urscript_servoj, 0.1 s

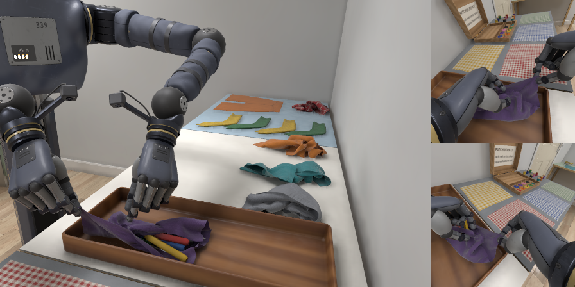R joints 46 35 -66 116 15 -82 106, 541 -73 95, 23 40 -88, 88 -47 2, 0, tips 15 41 123, 17 53 124, 7 45 63, -10 42 56, -22 42 51. L joints 82 32 -105 90 72 -28 53, 579 12 79, -16 -38 -91, -92 40 0, 10, tips 15 -29 125, 15 -64 125, 6 -44 74, -10 -40 66, -21 -39 59. Torso joints 658. Base. Camera 1056 -220 401, -69 64 -34, 67 74 4
servoj([0.8042, 0.6041, -1.1449, 2.0286, 0.2553, -1.4346, 1.8555]) # right
rq_move(255) # right
set_thumb([0.015, 0.041, 0.123]) # right
set_index([0.017, 0.053, 0.124]) # right
set_middle([0.007, 0.045, 0.063]) # right
set_ring([-0.010, 0.042, 0.056]) # right
set_little([-0.022, 0.042, 0.051]) # right
servoj([1.4391, 0.5581, -1.8408, 1.5701, 1.2488, -0.4856, 0.9244]) # left
rq_move(229) # left
set_thumb([0.015, -0.029, 0.125]) # left
set_index([0.015, -0.064, 0.125]) # left
set_middle([0.006, -0.044, 0.074]) # left
set_ring([-0.010, -0.040, 0.066]) # left
set_little([-0.021, -0.039, 0.059]) # left
set_torso([0.658])
set_base([0.000, 0.000, 0.0000])

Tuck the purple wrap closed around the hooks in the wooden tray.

set_thumb([0.017, 0.052, 0.118]) # right
set_index([0.019, 0.042, 0.119]) # right
set_ring([-0.011, 0.042, 0.056]) # right
servoj([1.4767, 0.5670, -1.8482, 1.5391, 1.4048, -0.5035, 0.7288]) # left
rq_move(228) # left
set_ring([-0.010, -0.040, 0.065]) # left
set_little([-0.021, -0.039, 0.060]) # left
set_base([0.000, 0.000, -0.0001])
